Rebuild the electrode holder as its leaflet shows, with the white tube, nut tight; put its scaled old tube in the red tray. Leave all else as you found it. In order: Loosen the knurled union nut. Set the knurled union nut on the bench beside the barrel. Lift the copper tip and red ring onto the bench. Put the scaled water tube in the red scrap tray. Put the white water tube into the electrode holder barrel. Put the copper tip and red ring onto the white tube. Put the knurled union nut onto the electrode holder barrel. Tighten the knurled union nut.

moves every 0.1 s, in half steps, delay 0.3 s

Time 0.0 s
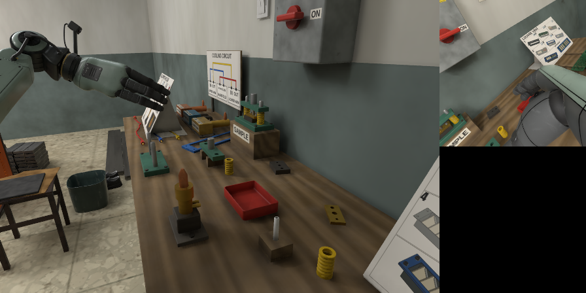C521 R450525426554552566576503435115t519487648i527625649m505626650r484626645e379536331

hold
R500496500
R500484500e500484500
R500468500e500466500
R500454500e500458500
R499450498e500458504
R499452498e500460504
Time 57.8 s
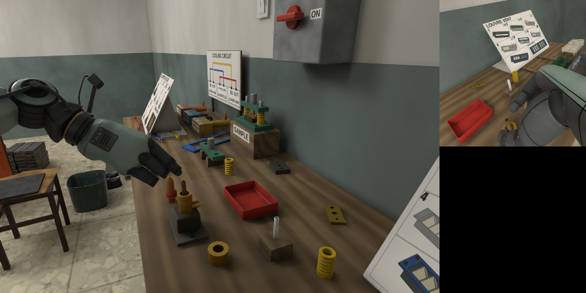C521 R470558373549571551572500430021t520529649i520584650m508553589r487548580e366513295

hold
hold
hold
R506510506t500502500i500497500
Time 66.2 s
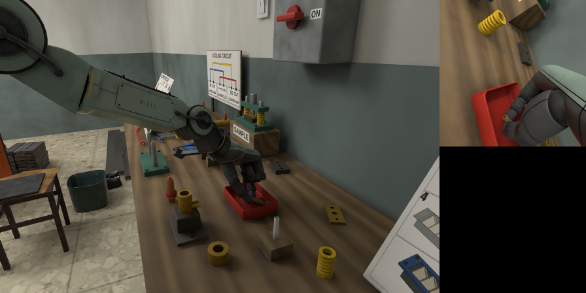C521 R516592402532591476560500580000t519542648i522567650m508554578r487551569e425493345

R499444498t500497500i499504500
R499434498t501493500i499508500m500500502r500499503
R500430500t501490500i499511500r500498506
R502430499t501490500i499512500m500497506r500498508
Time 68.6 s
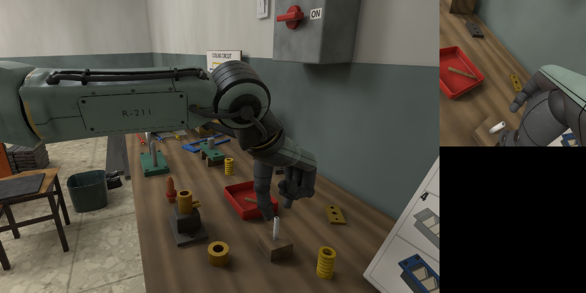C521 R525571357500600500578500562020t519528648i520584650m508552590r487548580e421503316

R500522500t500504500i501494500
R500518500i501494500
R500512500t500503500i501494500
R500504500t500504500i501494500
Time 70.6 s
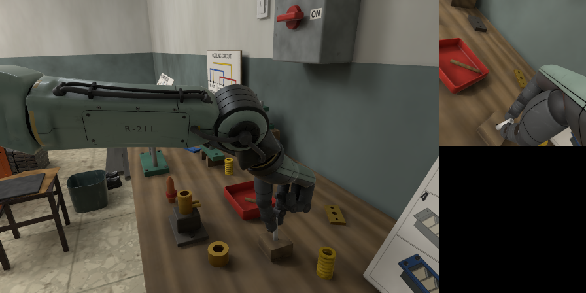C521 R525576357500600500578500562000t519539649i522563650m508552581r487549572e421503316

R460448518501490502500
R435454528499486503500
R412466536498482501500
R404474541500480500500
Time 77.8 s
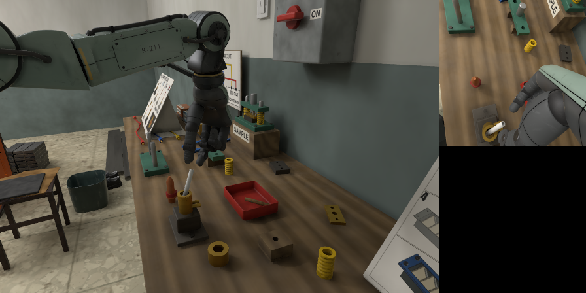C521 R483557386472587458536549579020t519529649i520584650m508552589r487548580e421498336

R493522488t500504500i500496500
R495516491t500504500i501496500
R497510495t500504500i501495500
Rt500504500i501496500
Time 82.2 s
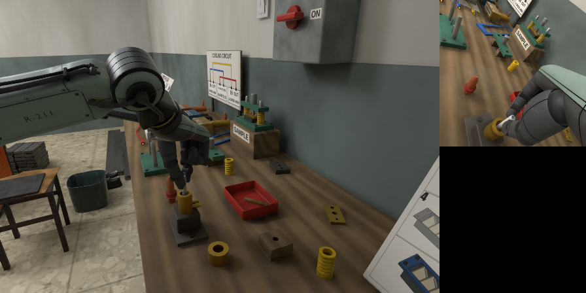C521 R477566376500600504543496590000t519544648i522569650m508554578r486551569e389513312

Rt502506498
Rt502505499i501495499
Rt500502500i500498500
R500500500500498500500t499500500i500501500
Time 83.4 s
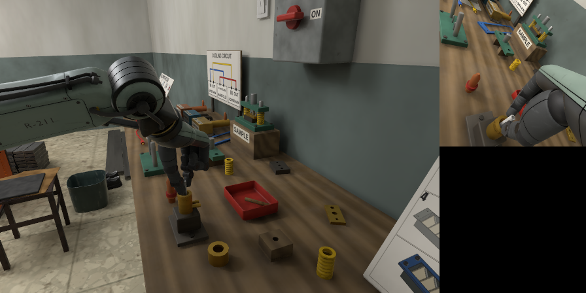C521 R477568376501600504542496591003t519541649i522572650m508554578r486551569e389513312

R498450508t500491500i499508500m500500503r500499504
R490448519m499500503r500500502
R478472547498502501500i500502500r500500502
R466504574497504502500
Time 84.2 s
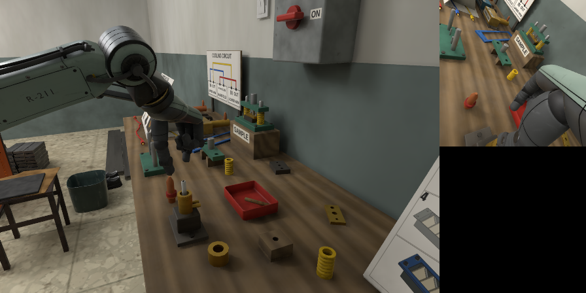C521 R472559389500600502545498589027t519524649i520588650m508553588r487549580e389513315

R482542540500510500500
R491538517502508499500
R498522504
R499508498500502500500
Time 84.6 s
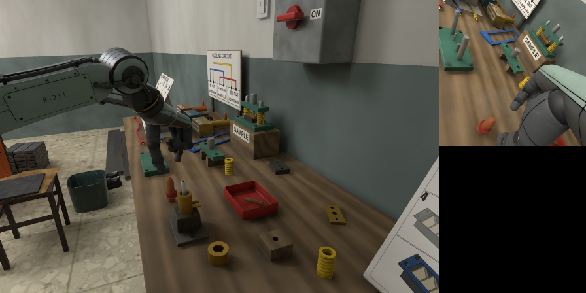C521 R464567405499600500550501587027t519524649i520588650m508552590r487549580e389513319

hold
hold
R500512500t500502500i500497500
R502526499501500497500t500506500i500494500
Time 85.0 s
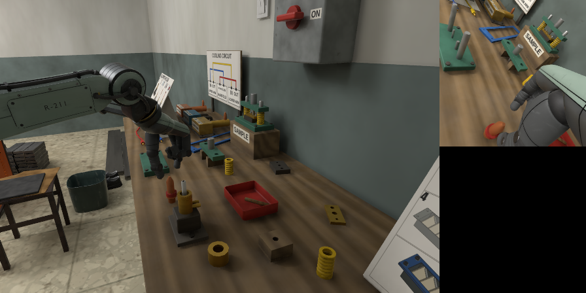C521 R463572406499600500553500585027t519524649i520588650m508552590r487549580e389513319

R502534499
R500534500t500505500i500494500
R500530500t500504500i500494500
R500524500t500504500i501494500
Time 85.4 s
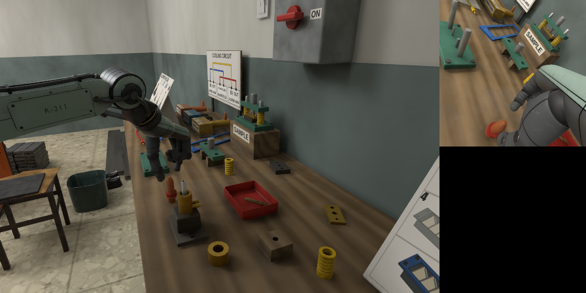C521 R463575405500600500552500585022t519527649i520585650m508552590r487549580e388513319

R500514500t500505500i501494500
Rt500505500i501494500
Rt500505500i500494500
Rt500505500i500494500
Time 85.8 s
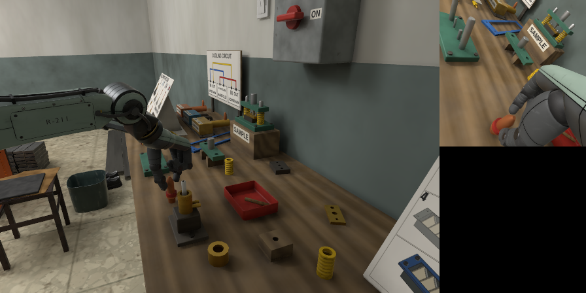C521 R464581406500600500553500585014t519532649i521578650m508552590r487549580e389513319

Rt500505500i501494500
Rt500503499i501496499m500500499
Rt501508498i502491497m500500497r500500497
Rt501513496i502487495m500499496r500500496
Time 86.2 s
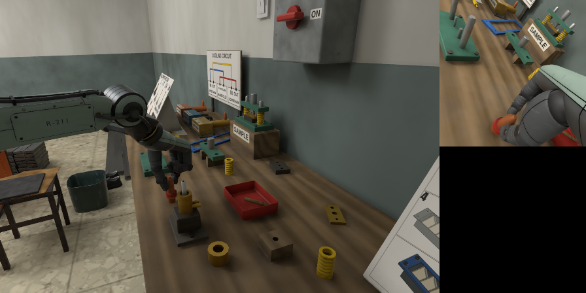C521 R463582406501600500552499585006t520537649i521573651m508552590r487549580e389513319

Rm500500496
Rt501515496i502486496m500500496r500500497
Rm500500496r500500497
Rm500500496r500500497
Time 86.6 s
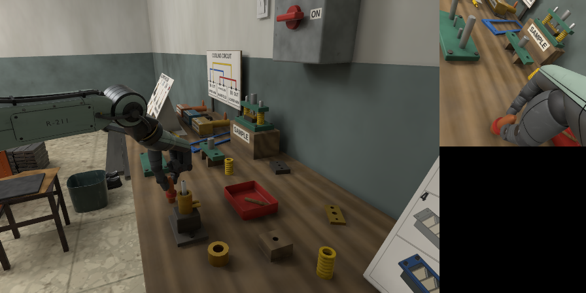C521 R463582406501600500553500585004t520538649i522571650m508552587r487549577e389513319

R500498500i502486495m500500496r500501497
R500484500t502514496m500500496r500501497
R502466496
R510448481m500501497r500501497
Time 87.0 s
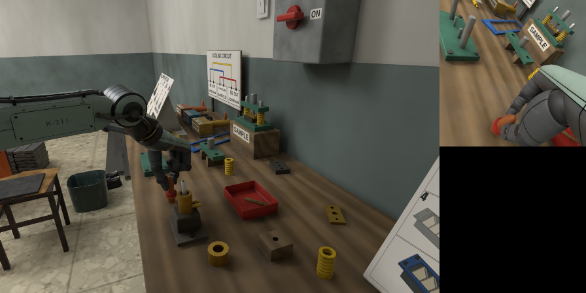C521 R463582406501600500553499585004t519538649i522571651m508552582r487549573e389513319

R518434460500502500500
R527426443501504502500
R531424434501506502500m500501498r500501498
R534424430498506501500
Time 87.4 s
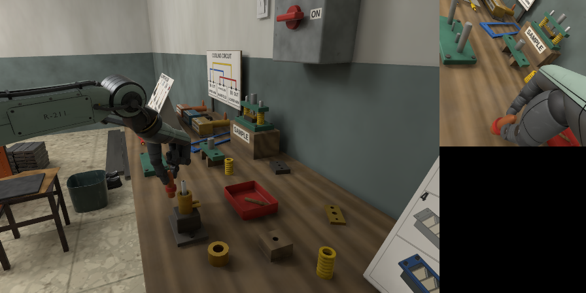C521 R465573403501600500553499585005t519538649i522571650m508553578r487550570e387513317

R535424432498506501500
R534426435498506501500
R530436439498506501500
R522472458498502501500
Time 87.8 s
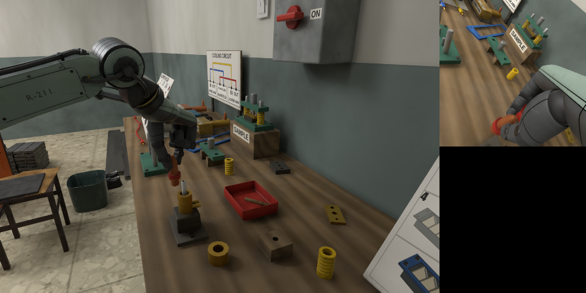C521 R472557388501600501556499583005t519538649i522571650m508554576r486551567e387513314

R510508478498498501500
R504514491
R502504499
hold
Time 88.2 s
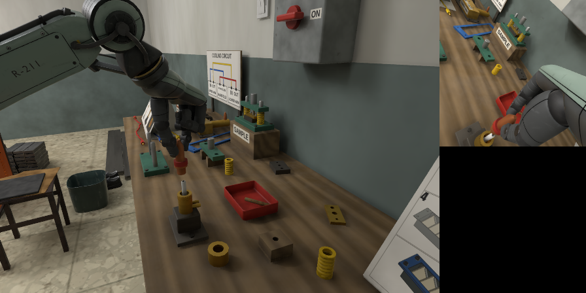C521 R477547377500600501558499581005t519538649i522571650m508554576r487551567e388513313

hold
R500508500t503514496
R500516500
R498522501
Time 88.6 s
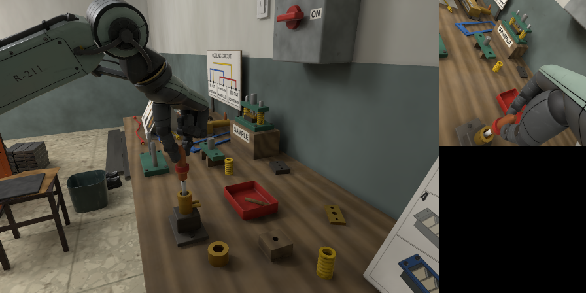C521 R477549377500600500558500581005t519538649i522571650m508554576r487551567e389513313

R498526501
R500526500
R500522500
R500512500
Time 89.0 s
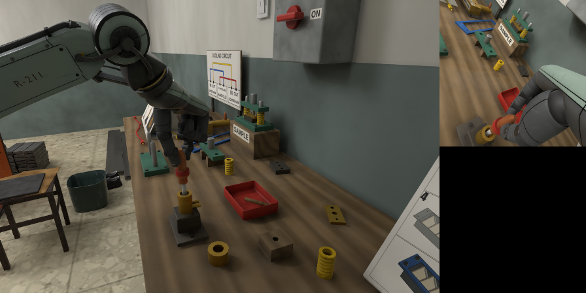C521 R477553377500600500558500581005t520538649i522571650m508554576r487551567e388513312

hold
hold
hold
R502500499
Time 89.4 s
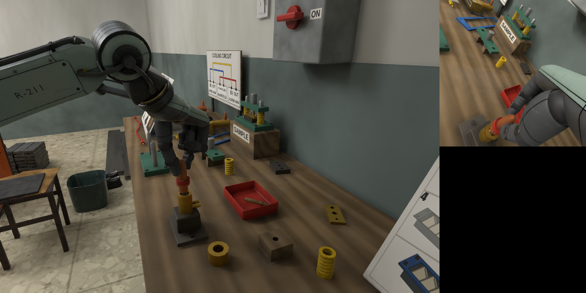C521 R477557377500600500558500581005t520538649i522571650m508554576r487551567e387513312

hold
R502498499502500499500
hold
hold
R499504498
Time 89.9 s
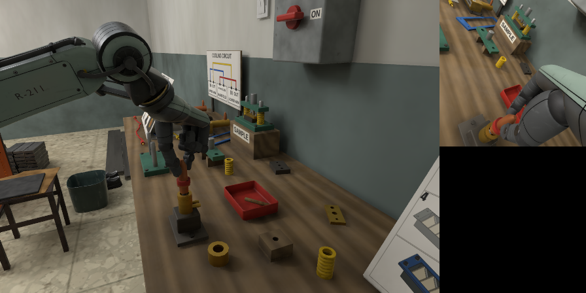C521 R478557377500600501558499581005t520538649i522571650m508554576r487551567e387513312

R499510498
R500514500
R500516500
R497520499
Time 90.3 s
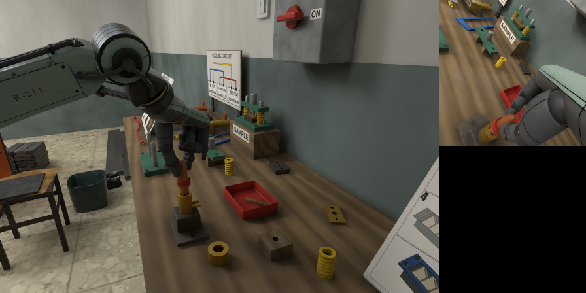C521 R478558376500600501558499581005t520538649i522571650m508554576r487551567e387514312

R497520499t503514496i501487496
R500510500
hold
hold
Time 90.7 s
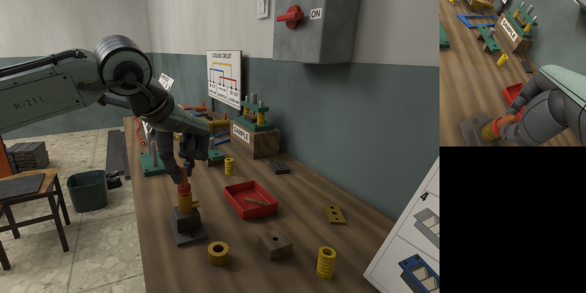C521 R477562376500600501558499581005t520538649i522571650m508554576r487551567e386514312

hold
hold
R500502500
hold
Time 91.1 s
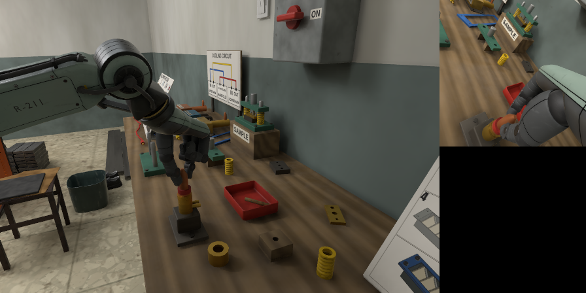C521 R477562377501600501558499581005t520538649i521571651m508554575r487551567e386514312

hold
R500504500t501507498i501493498
Rt500499500i500499500
Ri500501500
hold
Rt500499500i500501500
R500498500i500501500
R500492500500496500500t500495500i499505500m500500501r500500501
R500484500499490498500t500493500i499510499m500500502r500498506
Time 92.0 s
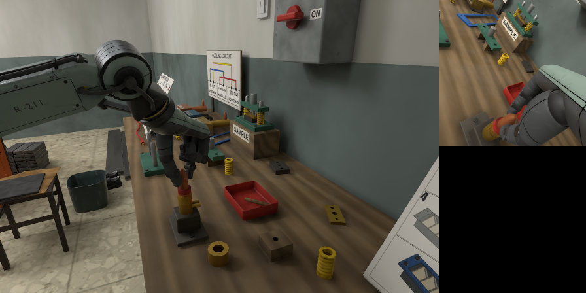C521 R478563377501600501558499581008t520536649i521573651m508554575r487551567e386514312

R500472500497482499500t500491500i499510499m500499508r500499506
R500464500498478501500t499495499m500499506r500499506
R502462499499476503500t499499500m500499509r500499506
R500464500499478503500m500500506r500499506
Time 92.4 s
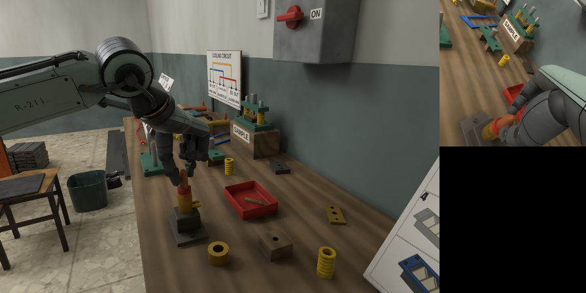C521 R477561376501600500554499584017t520531649i520580650m508554577r487550571e388513312

R500472500500484500500t500501500i500499500m500500506
R503480501500488500500
Rm500500502
R500498500
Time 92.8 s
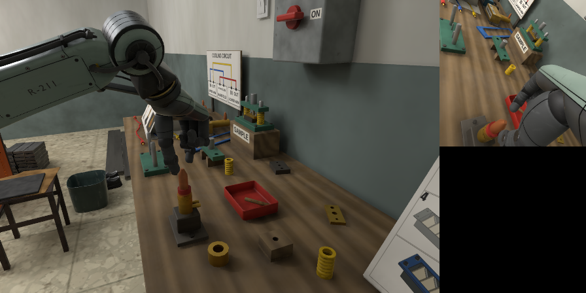C521 R477552376501600500539500592021t519528649i520585650m508552587r487549578e393513314

hold
hold
Rt500499500i500502500m500500501
Rt500490502i500512502m499501514
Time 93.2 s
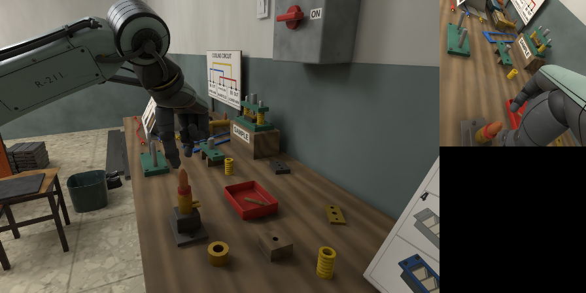C521 R477551376500600500535500594020t519529649i520584650m508552589r487549579e394512314

Rt500476502i503525502m498511537
Rt500467500i507534500m497543555
Rt501473499i508527498m500568545
Rt500480497i508516497m502561522
Rm503534504
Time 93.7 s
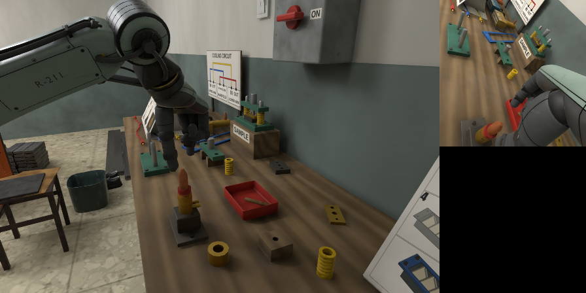C521 R478551376500600500535500594060t519507651i523609652m506563628r487549579e394512314

Ri502503499m502512499
hold
R504506495t500504501i500495501m500496500
R510516485500498500500t500508501i500491501m500491500
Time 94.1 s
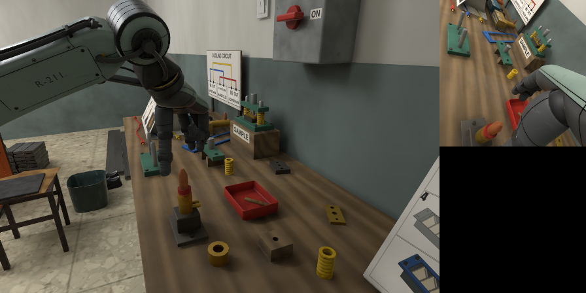C521 R478551376500600500535500594115t519488648i531625649m508624650r487549579e394512314

R519528473500494500500t500511501i500489501m500488500
R528544461500494500500t500511500i500490500m500489500
R537554451500494500500t500511500i500490500m500489500
R540560445500492500500t500510500i500490500m500489500
